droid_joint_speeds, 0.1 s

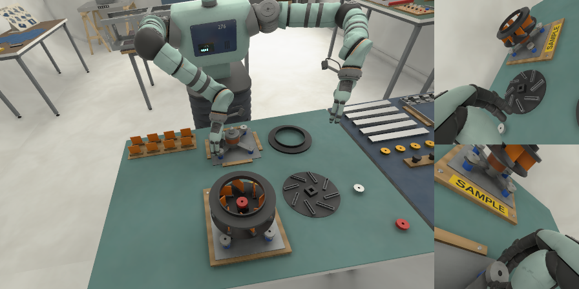R joints 106 24 -120 102 85 -82 166, 472 -60 42, -1 0 -100, 86 -50 -1, 21, tips 15 22 104, 20 56 105, 5 54 105. L joints 55 83 -50 100 104 -57 15, 531 333 172, 0 0 -100, -86 51 0, 48, tips 12 -9 104, 20 -69 105, 5 -69 106. Torso joints 254. Base. Camera 1098 -89 644, -74 3 -67, 13 99 -10

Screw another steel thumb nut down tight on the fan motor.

[0.00, -0.02, 0.01, -0.02, 0.02, -0.01, -0.01, 0.92, -0.017, -0.127, 0.040, 0.016, 0.071, 0.022, 0.002, 0.047, 0.018, 0.00, 0.00, 0.00, 0.00, 0.00, 0.00, 0.00, 0.41, 0.000, 0.000, 0.000, 0.000, 0.000, 0.000, 0.000, 0.000, 0.000, 0.000, 0.000, 0.000, 0.00]
